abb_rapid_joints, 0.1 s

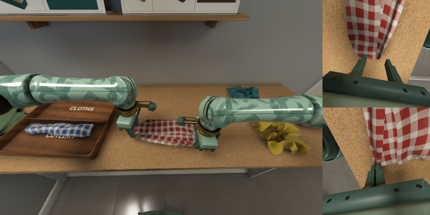R joints 97 43 -96 129 112 -102 31, 390 -147 844, 0 1 -100, 100 -4 0, 2. L joints 105 34 -98 115 119 -100 14, 449 115 870, 1 0 -100, -99 13 -1, 49. Torso joints 232. Base. Head 0 46. Camera 194 0 1267, 70 0 -72, 0 -100 0
T_ROB_R: MoveAbsJ [97.1,43.1,-95.9,129.4,112.2,-102.0,30.9], vmax, fine, tool0;
T_ROB_R: g_MoveTo 2.2;
T_ROB_L: MoveAbsJ [104.8,33.9,-98.3,115.1,118.8,-99.8,14.2], vmax, fine, tool0;
T_ROB_L: g_MoveTo 49.2;
Set_torso [231.7];
Set_base [0.0,0.0,0.0];
Set_head [0.0,45.8];

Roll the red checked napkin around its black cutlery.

T_ROB_R: g_MoveTo 3.0;
T_ROB_L: MoveAbsJ [104.7,33.6,-98.3,115.2,119.1,-99.8,14.1], vmax, fine, tool0;
T_ROB_L: g_MoveTo 42.2;
Set_base [0.1,-0.1,0.0];
